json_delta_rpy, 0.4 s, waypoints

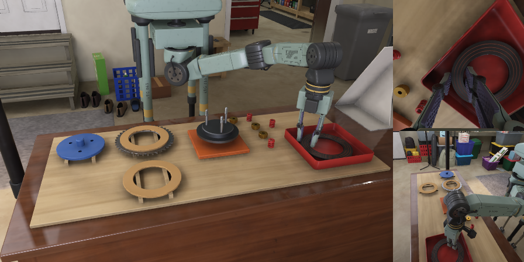R 808 265 32, 0 0 -100, 71 70 0, 30. Base. Camera 1520 -257 520, -84 21 -50, 24 97 1

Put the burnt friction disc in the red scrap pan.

{"arm": {"position": {"x": 0.2, "y": -0.3, "z": -2.0}, "rotation": {"roll": 0.0, "pitch": -0.1, "yaw": 0.0}, "grip": 0.33}, "base": {"forward": -0.1, "left": -0.2, "turn_left": 0.0}}
